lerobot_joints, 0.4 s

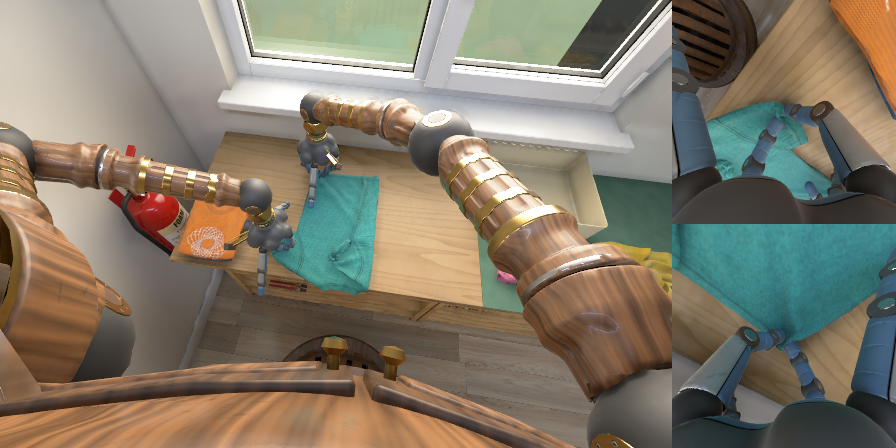R joints -12 73 -109 40 93 -64 -35, 741 172 859, 0 0 -100, 1 100 0, 4, tips 0 -11 179, 145 0 159, 0 12 180, -146 0 157. L joints 59 78 -132 124 53 -65 -13, 440 253 859, 0 0 -100, 1 100 0, 9, tips 0 14 179, 146 0 157, 0 -14 178, -146 0 158. Torso joints 485. Base. Camera 101 13 1711, 46 7 -88, 15 -99 0
{"right_j1.pos": -12.4, "right_j2.pos": 72.9, "right_j3.pos": -109.0, "right_j4.pos": 39.8, "right_j5.pos": 93.1, "right_j6.pos": -64.5, "right_j7.pos": -35.2, "right_grip.pos": 2, "right_thumb_x.pos": 0.0, "right_thumb_y.pos": -11.2, "right_thumb_z.pos": 178.5, "right_index_x.pos": 144.9, "right_index_y.pos": 0.1, "right_index_z.pos": 158.6, "right_middle_x.pos": 0.3, "right_middle_y.pos": 12.4, "right_middle_z.pos": 179.7, "right_ring_x.pos": -145.9, "right_ring_y.pos": -0.2, "right_ring_z.pos": 157.5, "left_j1.pos": 59.4, "left_j2.pos": 78.1, "left_j3.pos": -132.2, "left_j4.pos": 123.8, "left_j5.pos": 53.4, "left_j6.pos": -64.6, "left_j7.pos": -13.1, "left_grip.pos": 4, "left_thumb_x.pos": 0.0, "left_thumb_y.pos": 13.8, "left_thumb_z.pos": 179.2, "left_index_x.pos": 146.2, "left_index_y.pos": 0.1, "left_index_z.pos": 157.4, "left_middle_x.pos": -0.2, "left_middle_y.pos": -14.4, "left_middle_z.pos": 178.1, "left_ring_x.pos": -145.7, "left_ring_y.pos": 0.1, "left_ring_z.pos": 157.6, "t1.pos": 485.2, "forward.pos": 0.0, "left.pos": 0.0, "turn_left.pos": 0.0}

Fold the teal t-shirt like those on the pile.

{"right_j1.pos": -11.7, "right_j2.pos": 72.8, "right_j3.pos": -109.1, "right_j4.pos": 40.7, "right_j5.pos": 92.9, "right_j6.pos": -64.3, "right_j7.pos": -35.1, "right_grip.pos": 0, "right_thumb_x.pos": 0.0, "right_thumb_y.pos": -12.2, "right_thumb_z.pos": 178.5, "right_index_x.pos": 146.2, "right_index_y.pos": 0.1, "right_index_z.pos": 157.7, "right_middle_x.pos": 0.3, "right_middle_y.pos": 2.6, "right_middle_z.pos": 180.4, "right_ring_x.pos": -146.2, "right_ring_y.pos": -0.2, "right_ring_z.pos": 157.2, "left_j1.pos": 58.9, "left_j2.pos": 77.8, "left_j3.pos": -132.0, "left_j4.pos": 123.7, "left_j5.pos": 53.3, "left_j6.pos": -65.0, "left_j7.pos": -12.6, "left_grip.pos": 0, "left_thumb_x.pos": 0.0, "left_thumb_y.pos": 3.6, "left_thumb_z.pos": 178.7, "left_index_x.pos": 146.2, "left_index_y.pos": 0.1, "left_index_z.pos": 157.6, "left_middle_x.pos": -0.3, "left_middle_y.pos": -6.8, "left_middle_z.pos": 178.7, "left_ring_x.pos": -146.0, "left_ring_y.pos": 0.1, "left_ring_z.pos": 157.4, "t1.pos": 484.7, "forward.pos": 0.0, "left.pos": 0.0, "turn_left.pos": 0.0}
